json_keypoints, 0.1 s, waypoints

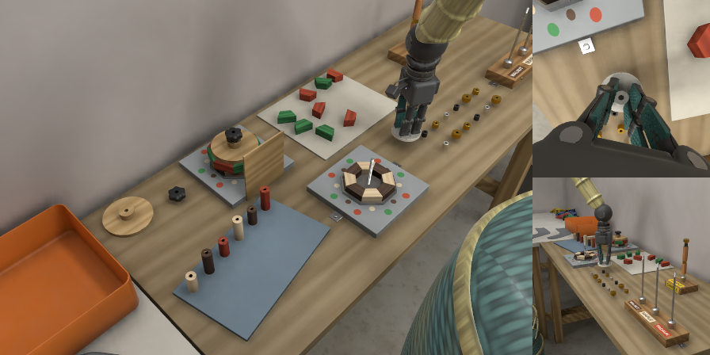R 759 -148 60, 1 -1 -100, 100 3 1, 20. Camera -130 351 865, 69 -11 -71, -18 -98 -2
{"arm": {"points": [757.9, -147.1, 179.8, 739.0, -148.3, 59.6, 779.3, -147.2, 60.1]}}

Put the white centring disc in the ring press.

{"arm": {"points": [727.1, -114.9, 235.8, 712.3, -119.1, 115.7, 742.8, -112.4, 115.8]}}
